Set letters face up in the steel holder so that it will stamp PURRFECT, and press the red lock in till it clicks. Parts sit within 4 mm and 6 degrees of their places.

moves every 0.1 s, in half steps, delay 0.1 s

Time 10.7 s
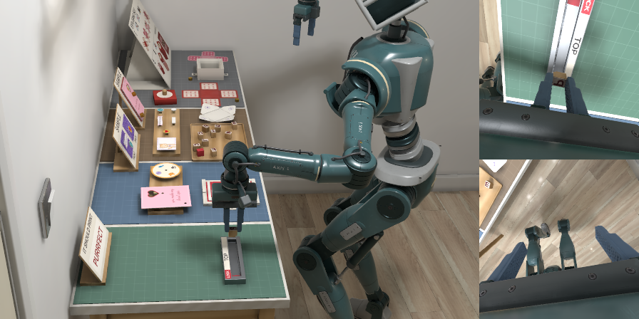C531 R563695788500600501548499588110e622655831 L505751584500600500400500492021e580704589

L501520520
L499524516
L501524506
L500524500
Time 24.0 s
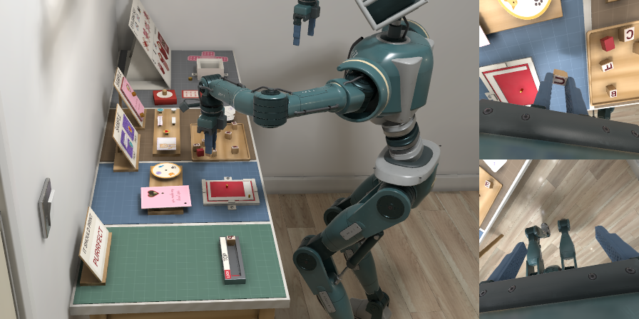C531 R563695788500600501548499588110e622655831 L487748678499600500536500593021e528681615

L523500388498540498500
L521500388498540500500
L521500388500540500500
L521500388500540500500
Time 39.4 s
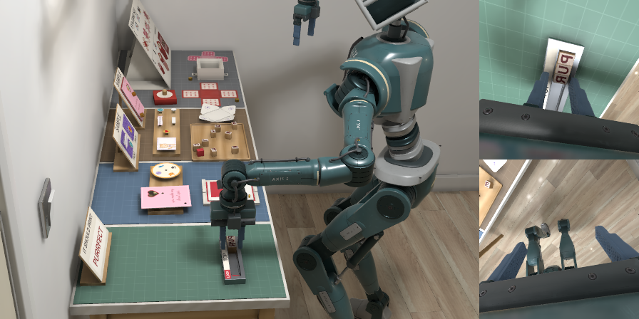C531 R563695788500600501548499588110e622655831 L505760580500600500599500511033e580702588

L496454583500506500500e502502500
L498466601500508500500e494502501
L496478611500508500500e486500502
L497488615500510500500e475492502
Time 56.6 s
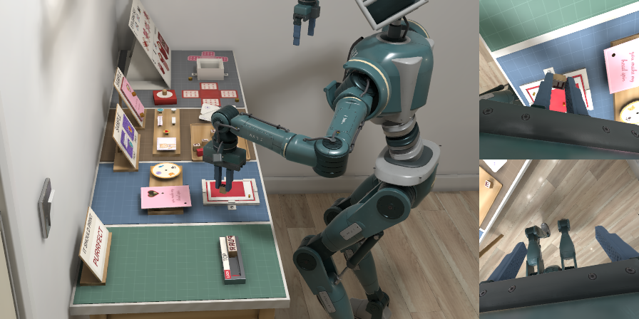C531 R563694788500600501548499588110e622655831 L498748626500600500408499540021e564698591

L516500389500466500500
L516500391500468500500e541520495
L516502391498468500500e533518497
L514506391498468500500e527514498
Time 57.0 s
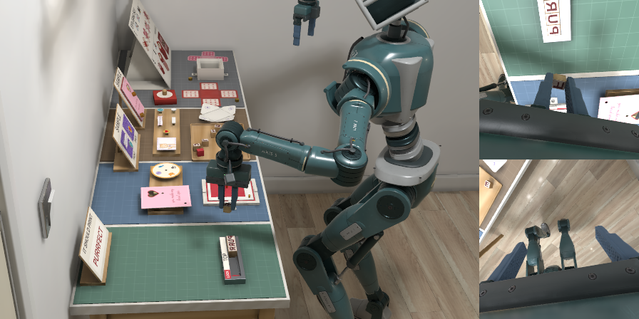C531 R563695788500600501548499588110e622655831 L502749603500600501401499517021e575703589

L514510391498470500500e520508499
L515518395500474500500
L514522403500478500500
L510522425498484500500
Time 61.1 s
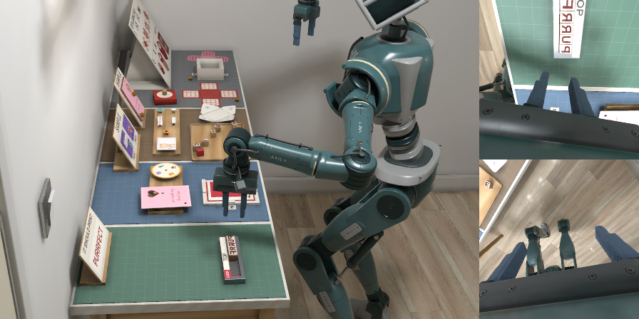C531 R563695788500600501548499588110e622655831 L506749602499600499401499513033e580705589

L499500617500528500500e459484503
L499500617500526500500e450482506
L499500617502526500500
L499500617502526500500
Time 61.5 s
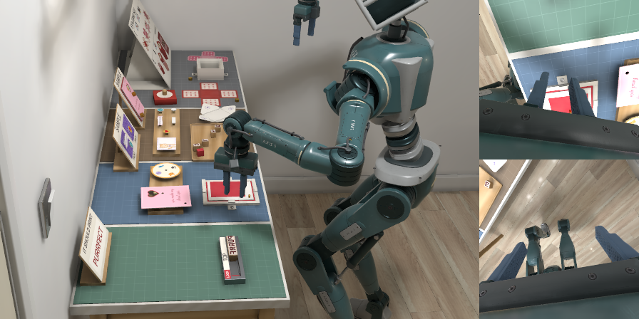C531 R563695788500600501548499588110e622655831 L506749626499600499405500531033e572702590

L501500616502526498500
L499500615502526498500
L499500615502526500500
L499500617502526500500
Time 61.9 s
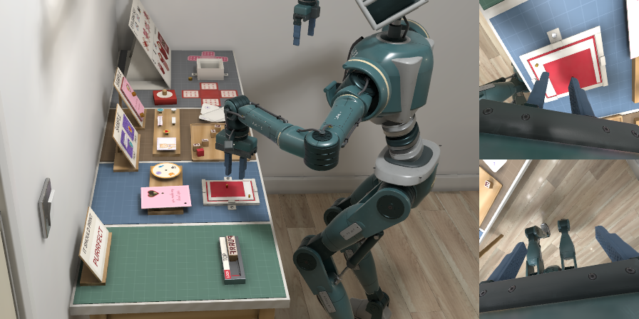C531 R563695788500600501548499588110e622655831 L506749650500600500413500549033e556693594

L499500617500526500500
L497500617500526500500
L497500617502526500500
L499498615502526500500
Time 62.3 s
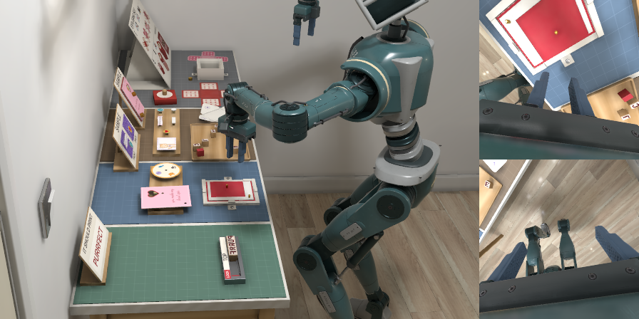C531 R563695788500600501548499588110e622655831 L506749675500600499423501564033e536682607

L499498615502526500500
L497500615502526500500
L497500617502526500500e448476607
L499500617502526500500
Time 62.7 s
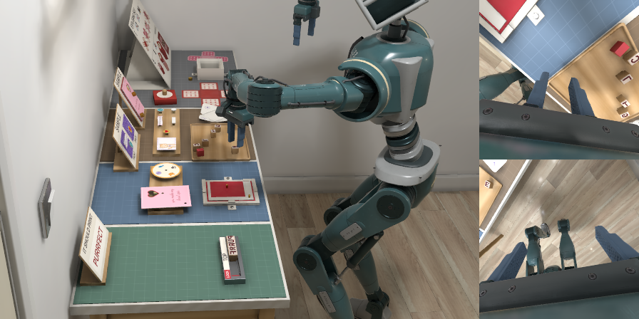C531 R563695788500600501548499588110e622655831 L506749699500600499437500577033e521676627

L499498615502526500500
L499500615500526500500
L499504615500526500500
L499506615502524500500e490506612
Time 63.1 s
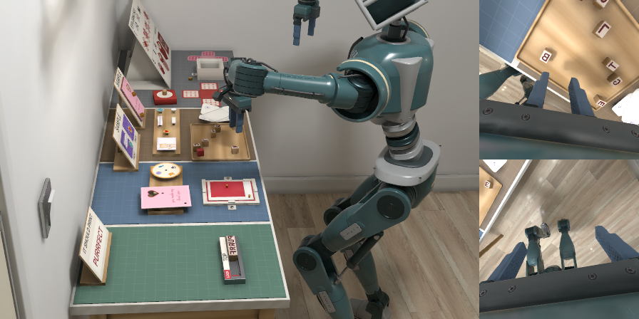C531 R563694788500600501548499588110e622655831 L506749723500600500452500588033e513674651

L498510611502522502500e498508609
L499514605502518502500e505514604
L500516585500514500500
L500512561500510500500
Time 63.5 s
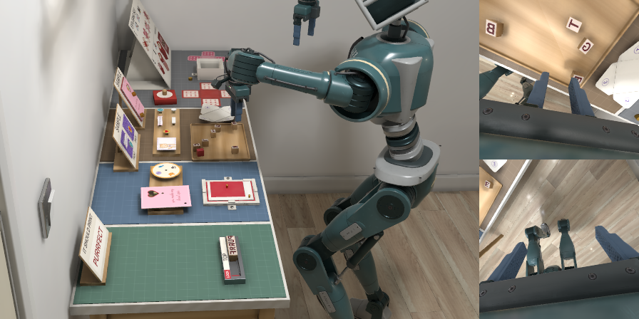C531 R563695788500600501548499588110e622655831 L506751746500600500467500594033e513676674

L499506530
hold
hold
hold
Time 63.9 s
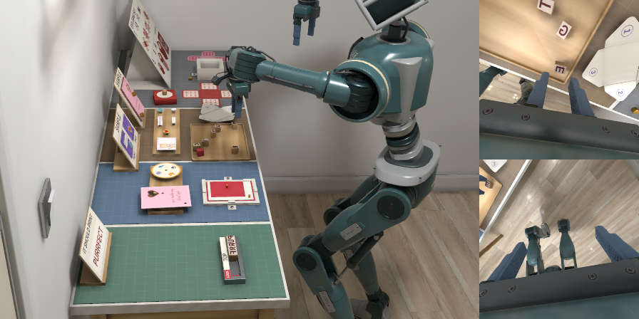C531 R563695788500600501548499588110e622655831 L506753755500600499471501596033e514678682

hold
L498514500502502500500
L498528500
L498536500500504500500
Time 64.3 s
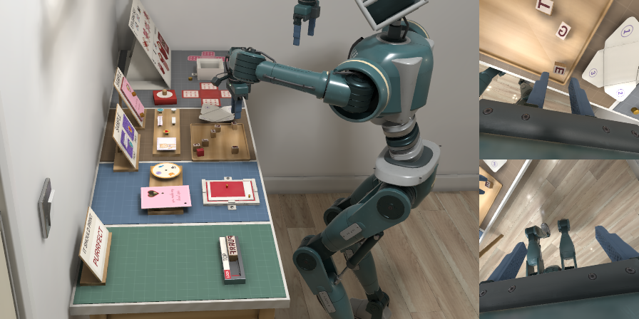C531 R563695788500600501548499588110e622655831 L506755755500600500472499596033e514679682

L500534500
L500530500
L500526500
L500516500
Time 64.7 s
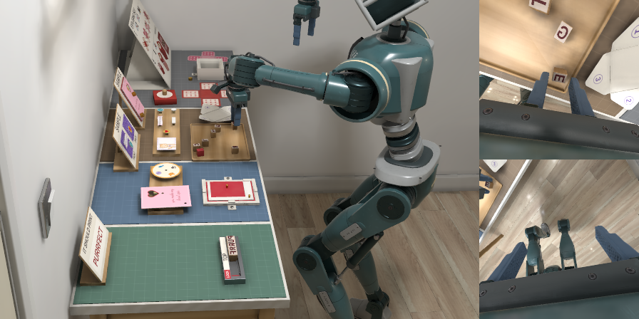C531 R563695788500600501548499588110e622655831 L506762755500600500473500596033e513683683

hold
hold
L500500500500500500480
hold
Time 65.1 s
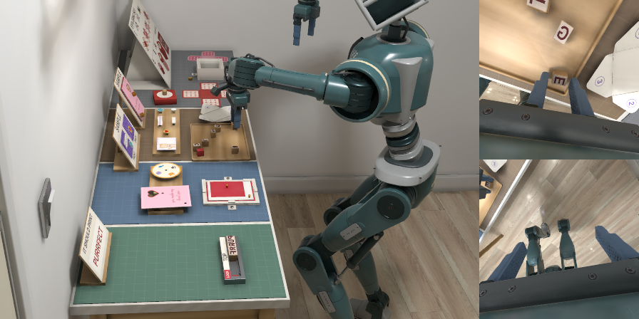C531 R563695788500600501548499588110e622655831 L506763755499600500473500596033e513684683

hold
hold
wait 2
L500480500
L500460498
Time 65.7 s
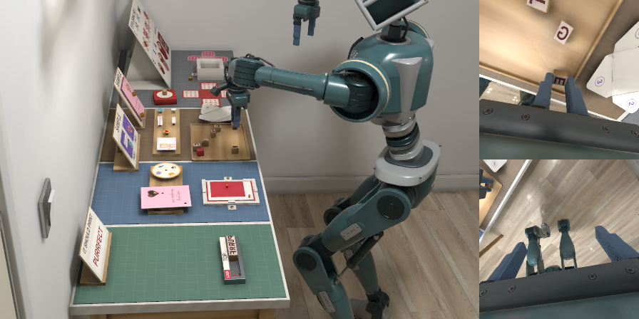C531 R563695788500600501548499588110e622655831 L506763755499600500473500596021e513684683

L499442480500506500500e497462471
L502438454500512500500e494456448
L501450423500520500500e493462422
L501472399498528498500e494478400
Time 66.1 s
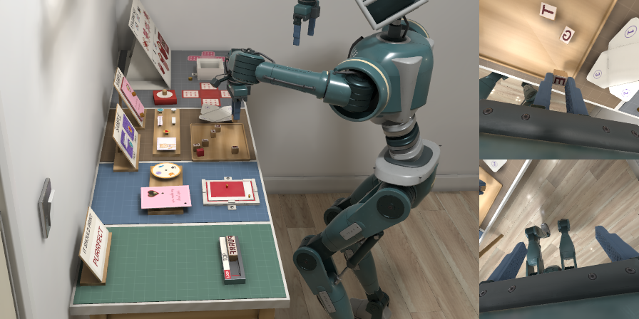C531 R563695788500600501548499588110e622655831 L506752750499600501477499597021e513677677

L501488387498532498500
L501494385498532500500
L502496387500530500500
L501498387500530500500
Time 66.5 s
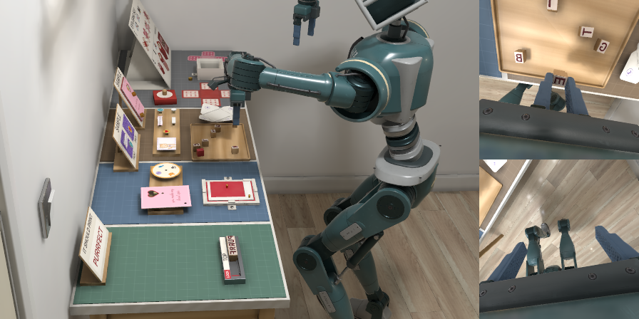C531 R563695788500600501548499588110e622655831 L506748728499600500498500600021e513674655

L501500387498532500500e532502394
L501502387498532500500
L501500387498530500500
L501500387498530500500
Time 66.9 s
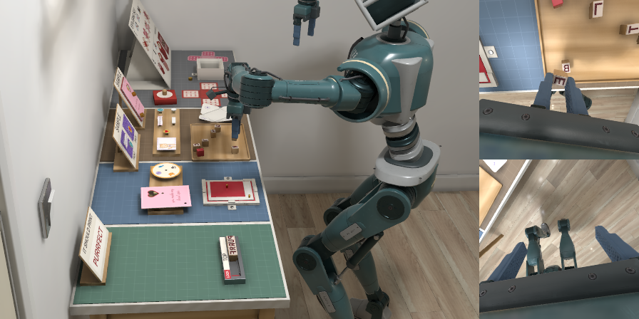C531 R563695788500600501548499588110e622655831 L506748705499600501521500598021e519676632

L501500387498532500500
L502500387498532498500
L501500385500530500500
L501502387500530500500
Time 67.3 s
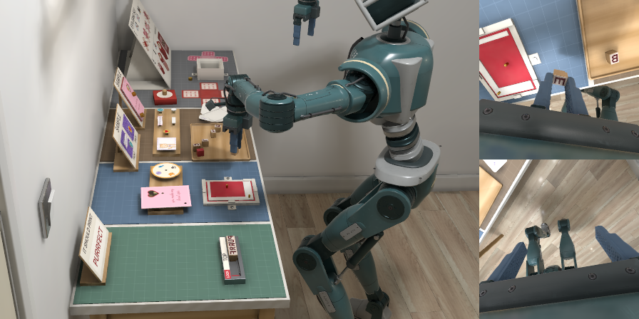C531 R563695788500600501548499588110e622655831 L506748681499600500542500591021e533682611

L501502387498532500500
L501500387498532500500
L501500387498532500500
L501500387498530500500e585538463
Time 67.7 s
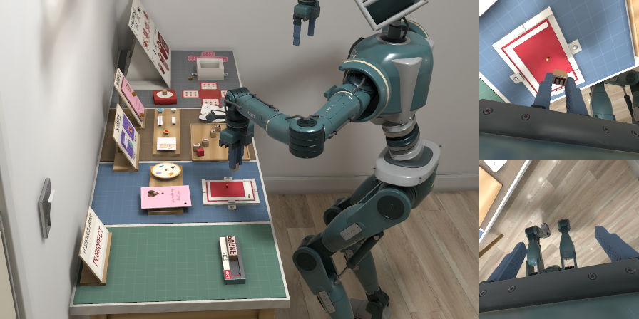C531 R563695788500600501548499588110e622655831 L506748657499600501561500579021e551690596

L501500387498532500500e580538473
L501500387500532500500e576538480
L501500387500532500500
L499500386498532500500
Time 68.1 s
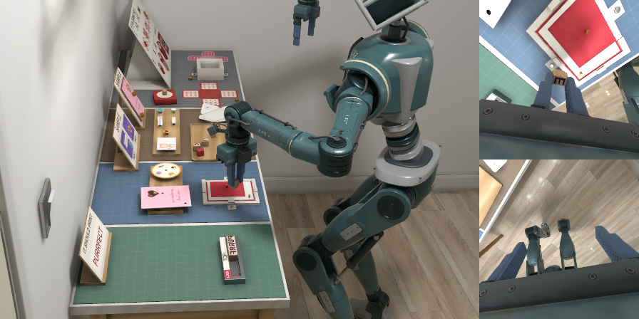C531 R563694788500600501548499588110e622655831 L506748633500600501577500564021e568698590

L501500387498532500500
L501500387498532500500e537512496
L501500387500532502500e533512497
L501502387500532502500e525504498
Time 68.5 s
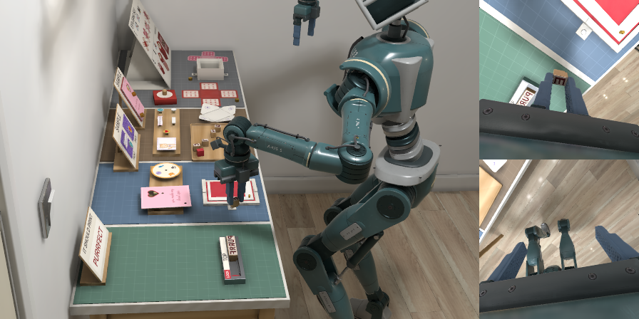C531 R563695788500600501548499588110e622655831 L506748610500600500589500545021e579701588

L501506387498530500500e514498498
L498512388498528500500e504494499
L500518392498526500500e496496499
L499522398498524500500e492494501
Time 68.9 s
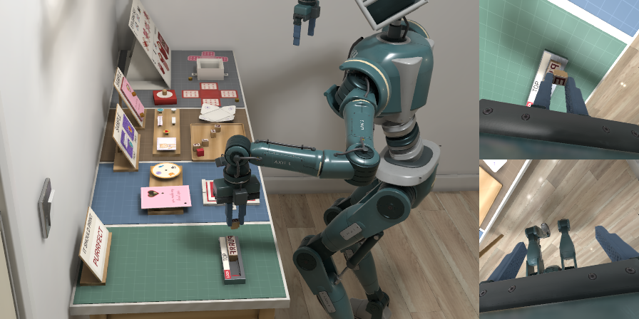C531 R563695788500600501548499588110e622655831 L507750586500600501597500525021e582701588

L499522419498518500500e488498502
L497518445498512502500
L499510471
hold
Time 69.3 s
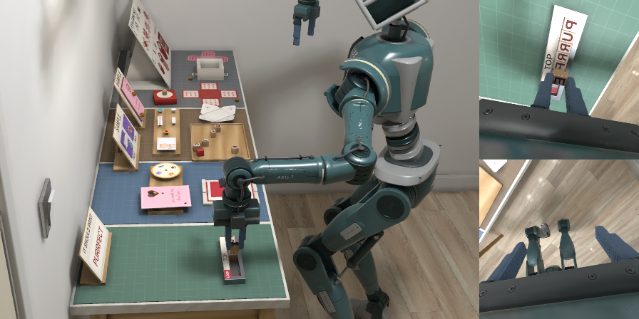C531 R563694788500600501548499588110e622655831 L507754569500600500599500512021e580701588

L498500500500500500500
hold
hold
L502508502
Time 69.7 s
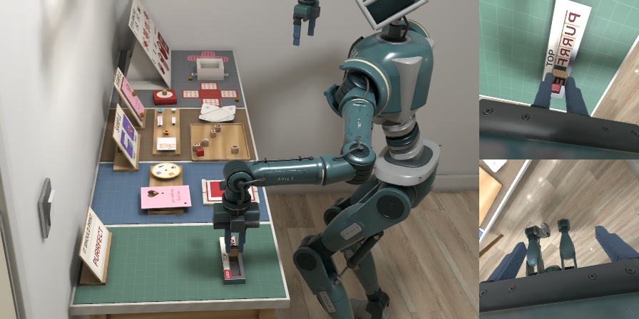C531 R563695788500600501548499588110e622655831 L506754568499600500599501512021e579700588

L502516502
L502522502
L500524500
L500522500
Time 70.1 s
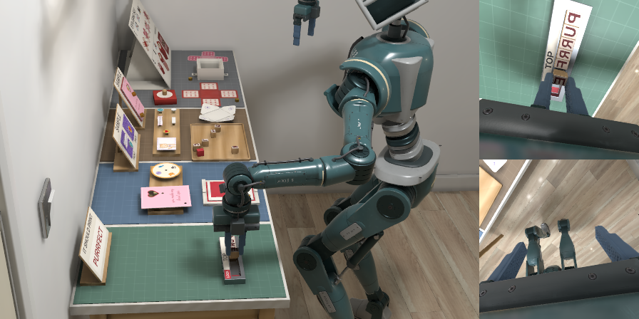C531 R563695788500600501548499588110e622655831 L507757568500600500599500512021e580701588

L498516500
L496510501
L496506501
L496504501
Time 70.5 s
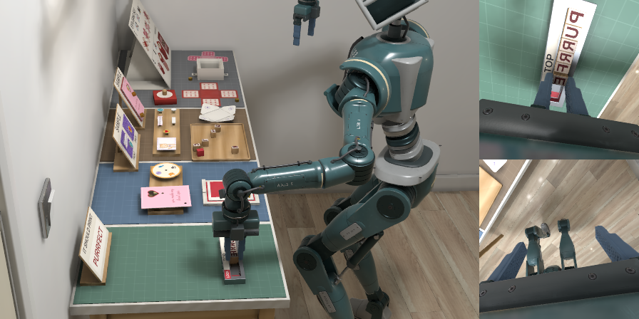C531 R563695788500600501548499588110e622655831 L506761568500600500599500512021e579701588

L496506501
L495510503
L497512504
hold
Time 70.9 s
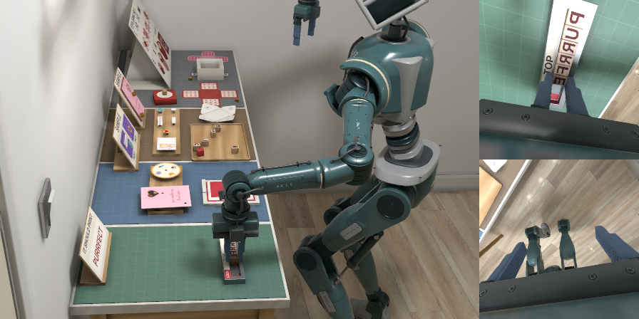C531 R563695788500600501548499588110e622655831 L506762568500600500599500512021e579701588

hold
hold
L498506502500500500511
hold
L498504502
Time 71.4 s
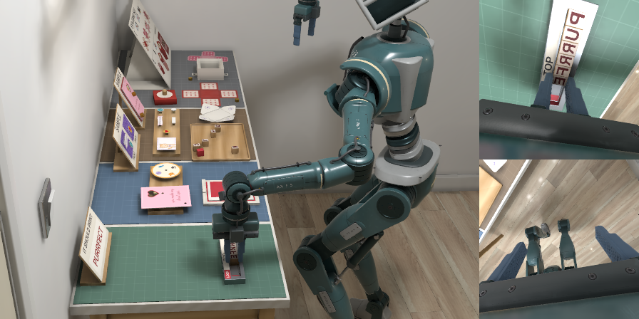C531 R563695788500600501548499588110e622655831 L506763568500600500599500512024e579701588

hold
L500488500
L500470500
L495454519
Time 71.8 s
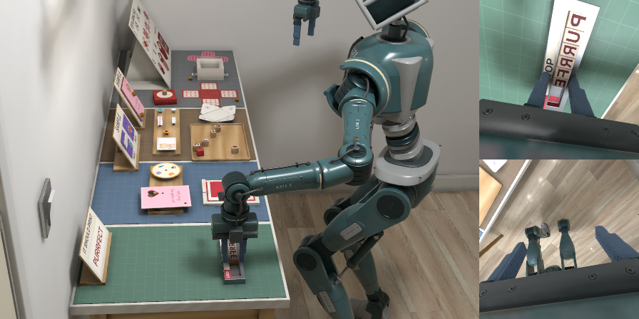C531 R563695788500600501548499588110e622655831 L506762569500600500599500512032e579701588

L488450551
L480454582e496502501
L477464602500498500500
L476478610
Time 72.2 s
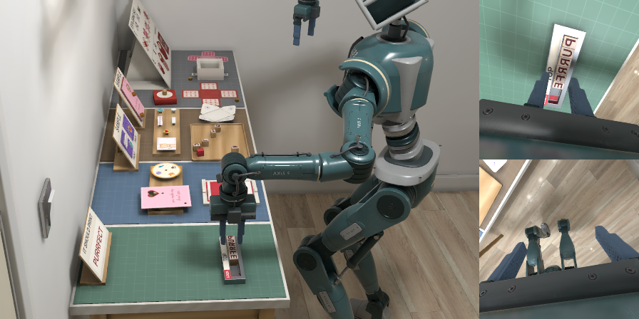C531 R563694788500600501548499588110e622655831 L504753578500600500599500512032e579700588

L475488613502498500500
L475496613502498500500
L473498615502498500500e452490508
L473500615e450488510
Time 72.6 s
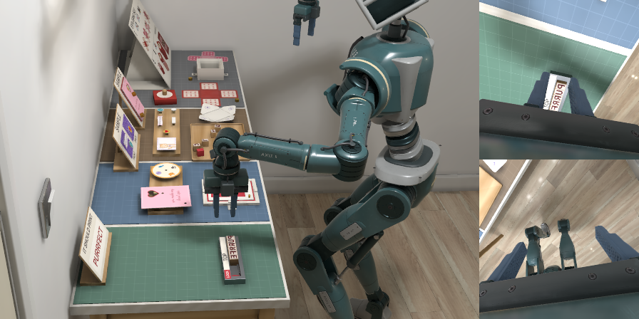C531 R563695788500600501548499588110e622655831 L499749601499600500599501513032e574698589

L473498613500496500500e441482515
L475500613
L475500613
L475500613502498500500
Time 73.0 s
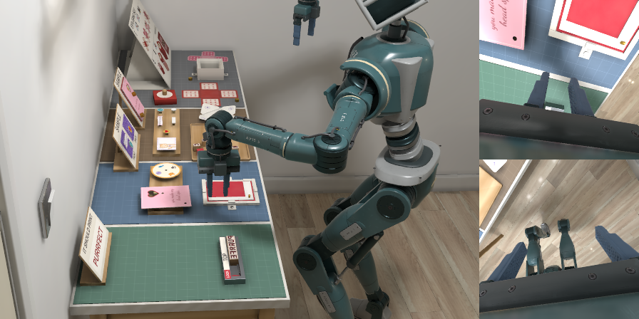C531 R563694788500600501548499588110e622655831 L494749625499600499599501515032e561695592

L473500613
L475500613502498500500
L473500613500498500500
L473500613
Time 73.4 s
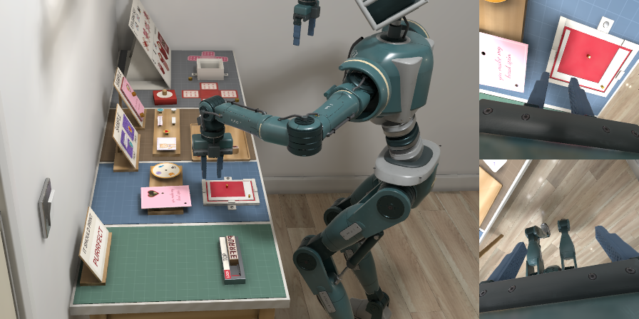C531 R563695788500600501548499588110e622655831 L488749649500600500599501516032e546687599

L473500613502498500500e425466571
L475498613502496500500
L473496613
L475502613
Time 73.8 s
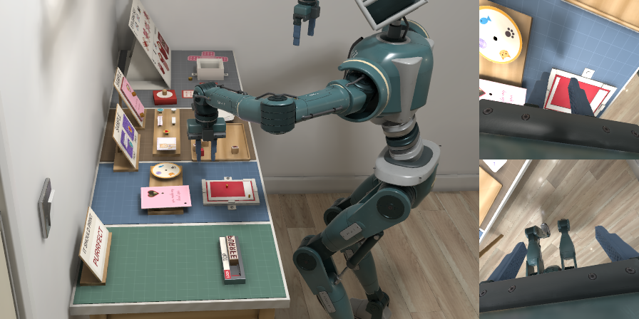C531 R563695788500600501548499588110e622655831 L483749672500600500598500519032e529681614

L473506613500498500500
L474508611e451492601
L474512609e461494599
L478514594502498502500
